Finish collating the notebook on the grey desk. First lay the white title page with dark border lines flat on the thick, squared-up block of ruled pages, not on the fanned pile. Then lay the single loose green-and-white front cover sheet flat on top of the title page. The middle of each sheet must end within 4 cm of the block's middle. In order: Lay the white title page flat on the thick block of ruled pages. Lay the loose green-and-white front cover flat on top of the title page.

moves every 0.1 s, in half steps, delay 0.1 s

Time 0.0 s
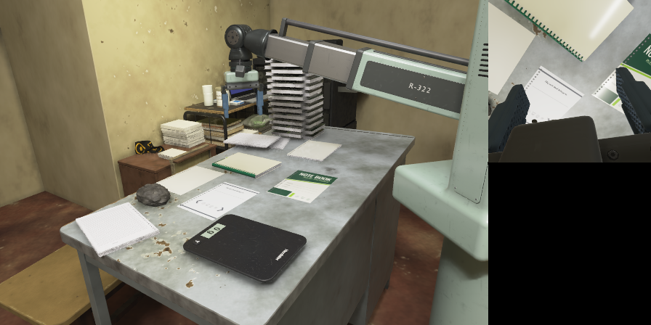C521 R497564512500600500599500517094e518513500

hold
R496506492500504500500
R492516481500510500500
R487528468500518500500
R485536456500524500500
R481544446500528500500
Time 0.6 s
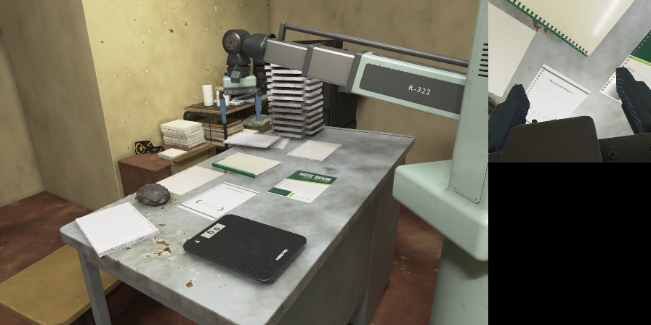C521 R495569507500600500600500508094e517516497

R475552436500532500500
R473554432500536500500
R473554430499538502500
R473552430499538502500
R473552430500538500500
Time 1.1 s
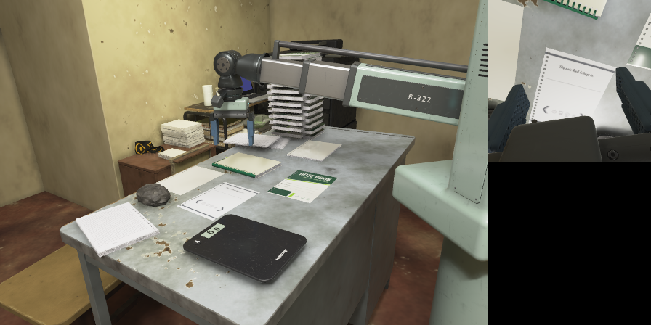C521 R489582490500600500597500476094e512527483

R473548432500538500500
R472548431500538500500
R475542436499534502500
R479536444499530502500
R485528456500524500500
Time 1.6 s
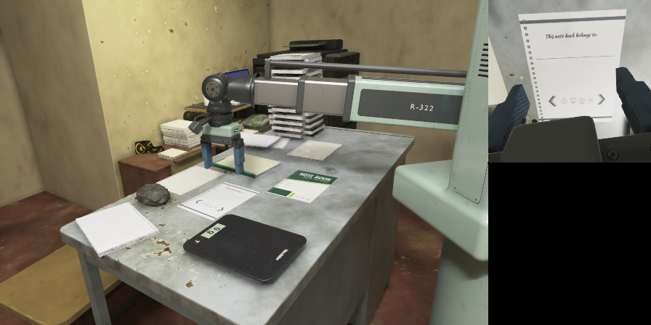C521 R482595473500600500584500446094e506538467

R485520466500518500500
R492512481499510502500
hold
R500500497
R500500500
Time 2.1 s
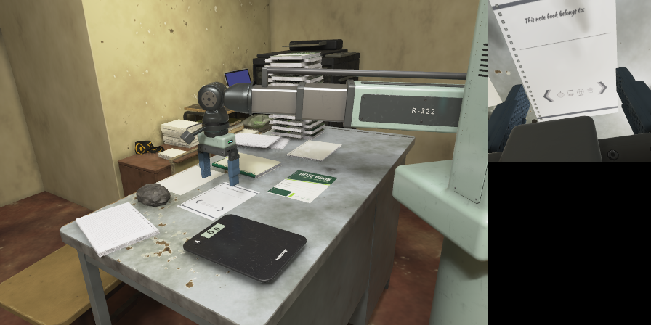C521 R479598467500600500578500437094e504542461

R500500500
R499508502
R496520499
R493532500
R493542500
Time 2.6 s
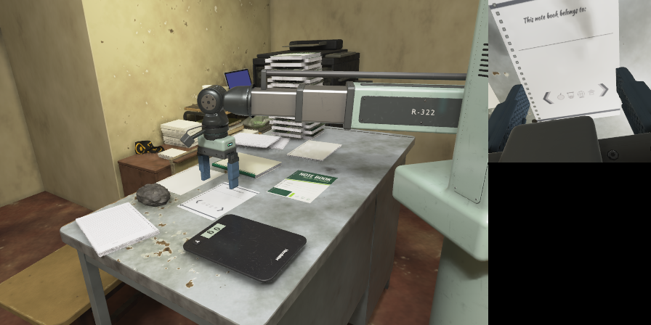C521 R479601467500600500578500437094e504544461

R494544501
R496540499
R497534500
R500528500
R500516500
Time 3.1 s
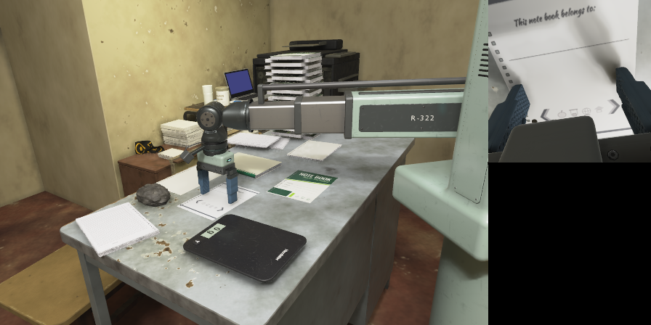C521 R478612467500600500578500437094e502553461

hold
hold
R500506500500500500490
R500506500500500500490
R498506499500500500490
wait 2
R500506500500500500490
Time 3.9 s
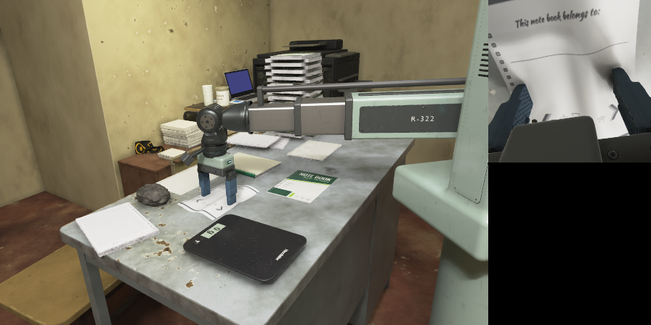C521 R478612466500600500578500437084e502554461

R500506500500500500490
hold
R500504500500500500490
R500500500
R500498500500500500492
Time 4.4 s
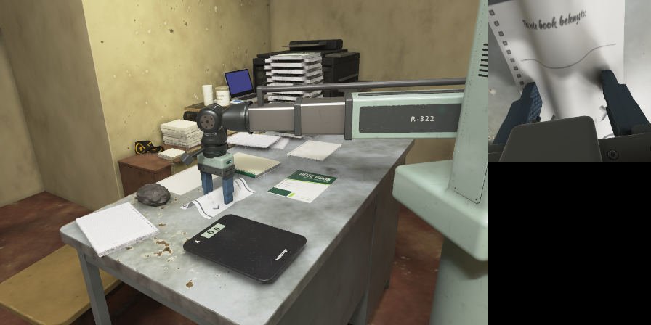C521 R478612466500600500578500437065e502554461

R500494500
R500490500500500500497
R502488501
R502484501
R500474500
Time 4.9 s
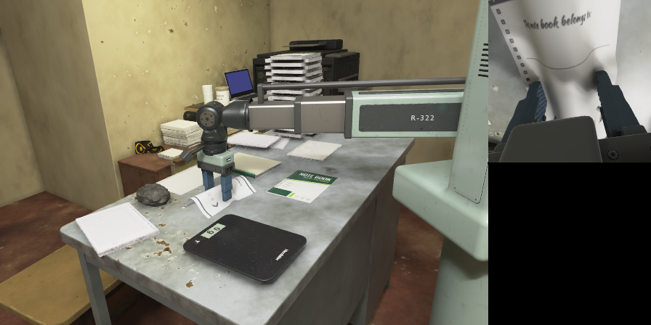C521 R478610467500600500578500437055e502553461

R500464500
R500458500
R500456500
R500462500
R500472500
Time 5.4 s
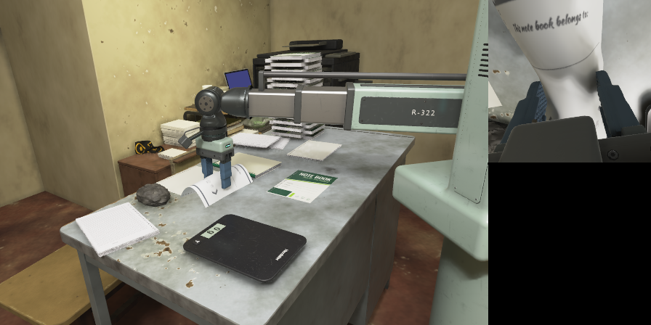C521 R478600466500600500578500437055e502545461

R500484500
hold
hold
R489498494500494500500
R478494489500488500500
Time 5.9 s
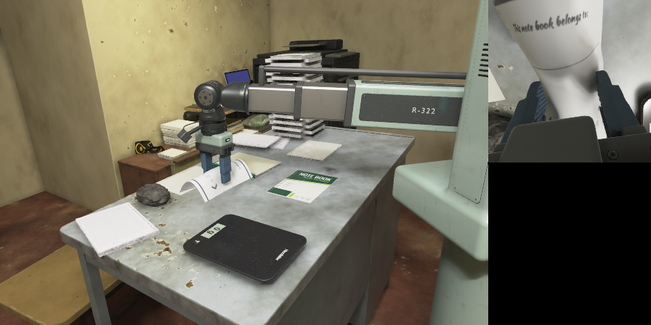C521 R478597466500600500578500437055e502541461

R466490482500480500500
R460488477500474500500
R449488472500468500500
R444488468500464500500
R441490468500464500500
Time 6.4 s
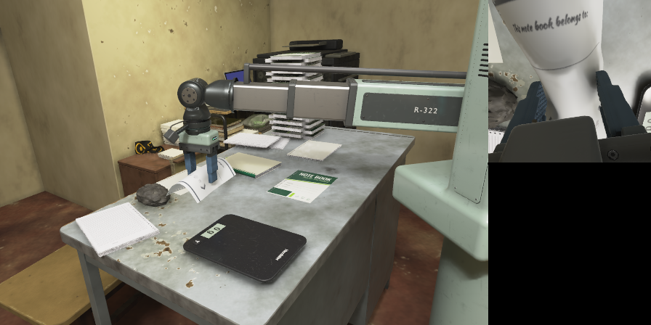C521 R467595461500600500590500456055e493539457

R441490466500462500500
R440492467500462500500
R441494468500464500500
R441496466500464500500
R442498467499462502500
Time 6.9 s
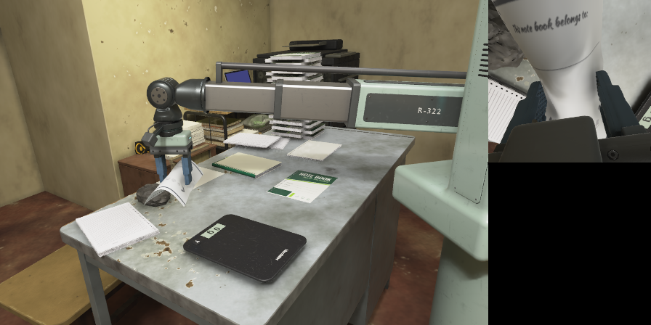C521 R451593452500600501599500489055e477537449

R442500467499462502500
R441502468500464500500
R440504467500464500500
R440506467500462500500
R441508466500462500500
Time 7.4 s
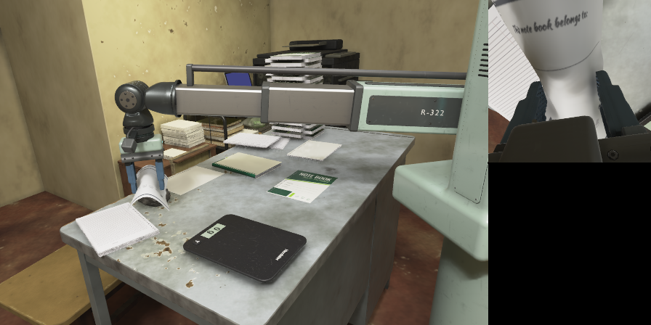C521 R436593443500600500597500524055e462537442

R442512467500464500500
R442520467500464500500
R446526469500466500500
R452534474500470500500
R463538480499476502500
